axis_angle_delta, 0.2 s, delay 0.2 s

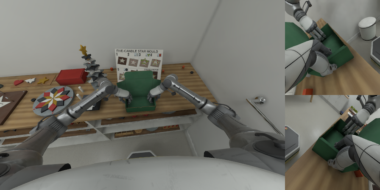R 549 -131 31, 0 0 -100, -11 99 0, 9, tips 17 41 134, 25 67 134, 7 66 133, -11 64 130. L 544 93 38, 1 0 -100, 2 100 0, 3, tips 17 -43 132, 26 -62 135, 6 -63 134, -11 -63 130. Base. Head -4 53. Camera 129 -6 692, 59 -5 -80, -8 -100 0

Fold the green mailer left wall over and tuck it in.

right position: 0.0 0.1 3.7; rotation: 0.12 -0.02 -0.99 0.5; gripper: 2.1; thumb: -0.1 -0.6 0.0; index: 0.0 0.6 0.1; middle: 0.0 0.6 0.0; ring: 0.0 0.7 0.1
left position: 0.0 -0.1 -0.1; rotation: -0.46 -0.26 -0.85 0.1; gripper: 0.0; thumb: 0.2 -3.1 -1.6; index: -0.3 1.6 -0.6; middle: -0.1 0.8 -0.3; ring: 0.0 0.1 0.0
base: 0.0 0.0 0.0
head: 0.1 -0.1
